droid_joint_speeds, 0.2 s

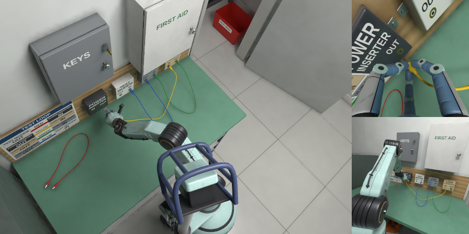R joints -21 32 98 -108 25 -72, 662 161 134, 79 -10 -61, -61 -24 -75, 10, tips 0 -13 143, 13 3 145, -13 3 145. Torso joints 264. Base. Camera -69 494 1677, 28 -37 -89, -61 -78 13

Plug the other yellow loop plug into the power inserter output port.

[0.02, 0.08, -0.21, 0.36, -0.02, -0.40, 1.00, 0.000, 0.000, 0.000, -0.008, -0.007, -0.002, 0.005, -0.001, -0.004, 0.000, 0.000, 0.000, 0.00]
